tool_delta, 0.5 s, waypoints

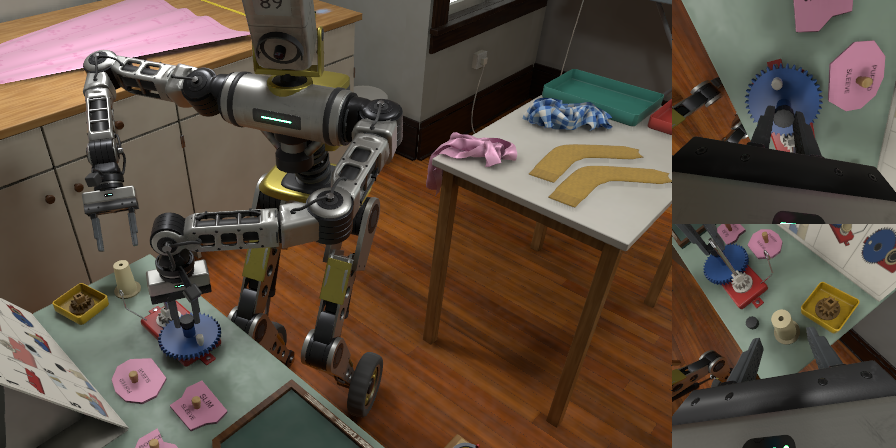R -488 829 1064, 19 73 -65, -96 0 -29, 62. L -296 855 854, 0 100 -1, -95 0 -32, 27. Base. Camera 931, 0 59 81, 100 0 0

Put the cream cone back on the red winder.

R500500500 L499501501499500629474 B500500500
